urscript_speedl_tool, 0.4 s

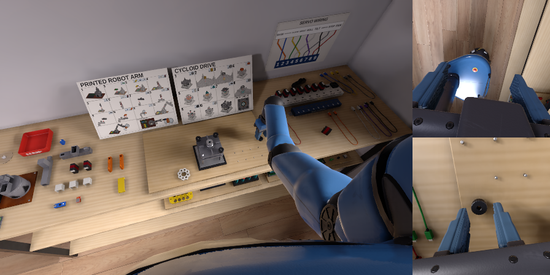R 277 847 566, 0 100 -1, -94 -1 -35, 36. L -548 745 -140, -1 100 0, -18 0 98, 94. Base. Head -15 57. Camera 1758, 0 84 55, 100 0 0

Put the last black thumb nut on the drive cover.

speedl(in_tool([0.000, -0.004, 0.007, 0.02, -0.01, -0.10]), a=5) # right
rq_move(157) # right
speedl(in_tool([0.000, 0.000, 0.000, 0.00, 0.00, 0.00]), a=5) # left
rq_move(0) # left
set_base([0.000, 0.000, 0.000])
set_head([0.00, 0.00])
